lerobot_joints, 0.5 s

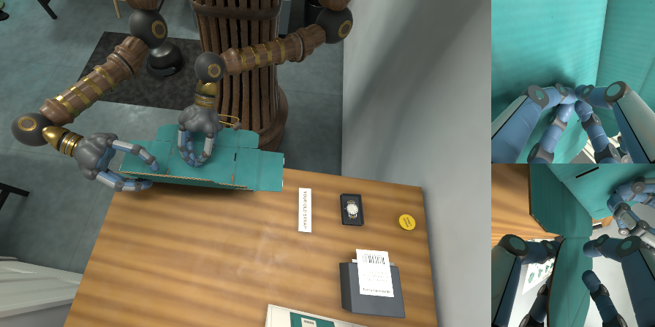R joints -24 25 49 80 46 -109 -120, 703 -89 915, 11 89 -44, -44 44 79, 46, tips 0 -33 179, 32 0 179, 0 32 178, -32 0 179. L joints 71 21 -121 111 -13 -67 -77, 605 -4 822, 69 -14 -71, 56 73 40, 9, tips 0 17 179, 9 2 177, -2 -12 178, -15 1 179. Torso joints 443. Base. Camera 881 234 1531, -38 -10 -92, -17 98 -4
{"right_j1.pos": -24.0, "right_j2.pos": 25.1, "right_j3.pos": 48.7, "right_j4.pos": 80.4, "right_j5.pos": 46.4, "right_j6.pos": -108.7, "right_j7.pos": -120.1, "right_grip.pos": 23, "right_thumb_x.pos": 0.0, "right_thumb_y.pos": -32.9, "right_thumb_z.pos": 179.1, "right_index_x.pos": 32.5, "right_index_y.pos": -0.2, "right_index_z.pos": 178.6, "right_middle_x.pos": 0.0, "right_middle_y.pos": 32.2, "right_middle_z.pos": 178.5, "right_ring_x.pos": -32.4, "right_ring_y.pos": 0.4, "right_ring_z.pos": 178.7, "left_j1.pos": 70.7, "left_j2.pos": 21.4, "left_j3.pos": -120.6, "left_j4.pos": 111.1, "left_j5.pos": -13.0, "left_j6.pos": -67.2, "left_j7.pos": -76.9, "left_grip.pos": 5, "left_thumb_x.pos": 0.0, "left_thumb_y.pos": 16.8, "left_thumb_z.pos": 179.1, "left_index_x.pos": 9.3, "left_index_y.pos": 2.0, "left_index_z.pos": 177.1, "left_middle_x.pos": -1.9, "left_middle_y.pos": -12.3, "left_middle_z.pos": 178.5, "left_ring_x.pos": -14.8, "left_ring_y.pos": 0.7, "left_ring_z.pos": 179.1, "t1.pos": 442.6, "forward.pos": 0.0, "left.pos": 0.0, "turn_left.pos": 0.0}

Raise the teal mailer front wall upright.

{"right_j1.pos": -21.4, "right_j2.pos": 20.9, "right_j3.pos": 44.9, "right_j4.pos": 79.4, "right_j5.pos": 49.7, "right_j6.pos": -110.6, "right_j7.pos": -142.8, "right_grip.pos": 23, "right_thumb_x.pos": 0.0, "right_thumb_y.pos": -33.2, "right_thumb_z.pos": 178.9, "right_index_x.pos": 32.8, "right_index_y.pos": -0.2, "right_index_z.pos": 178.7, "right_middle_x.pos": 0.0, "right_middle_y.pos": 32.5, "right_middle_z.pos": 178.6, "right_ring_x.pos": -32.7, "right_ring_y.pos": 0.4, "right_ring_z.pos": 178.8, "left_j1.pos": 70.3, "left_j2.pos": 21.0, "left_j3.pos": -120.1, "left_j4.pos": 109.3, "left_j5.pos": -12.8, "left_j6.pos": -66.3, "left_j7.pos": -77.1, "left_grip.pos": 10, "left_thumb_x.pos": 0.0, "left_thumb_y.pos": 14.8, "left_thumb_z.pos": 179.2, "left_index_x.pos": 41.6, "left_index_y.pos": -18.1, "left_index_z.pos": 187.2, "left_middle_x.pos": 14.3, "left_middle_y.pos": -25.5, "left_middle_z.pos": 182.5, "left_ring_x.pos": -14.0, "left_ring_y.pos": 0.4, "left_ring_z.pos": 179.3, "t1.pos": 441.3, "forward.pos": 0.0, "left.pos": 0.0, "turn_left.pos": 0.0}
